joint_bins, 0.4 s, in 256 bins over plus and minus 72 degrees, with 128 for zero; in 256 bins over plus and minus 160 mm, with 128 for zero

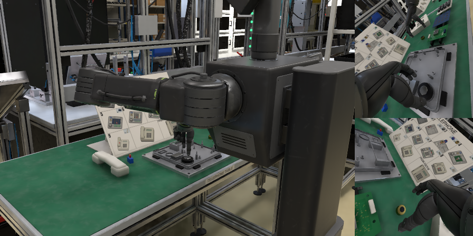R joints 106 83 -124 111 86 -35 -2, 471 -348 64, 0 0 -100, 87 50 0, 76, tips 13 -6 104, 20 81 105, 5 84 105, -8 33 56, -18 33 50. L joints 92 19 -110 131 39 -67 87, 353 -59 71, 0 0 -100, -76 65 0, 52, tips 13 -7 105, 20 -71 105, 5 -72 105, -8 -34 55, -18 -33 50. Torso joints 755. Base. Camera -361 742 506, 66 -69 -29, -72 -69 0

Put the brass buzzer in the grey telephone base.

123 126 126 126 126 134 128 129 128 139 128 128 120 128 128 117 128 128 128 128 128 128 128 128 128 128 128 128 128 128 165 128 128 128 128 128 128 128 128 128 128 128 128 128 128 128 128 128 128 128
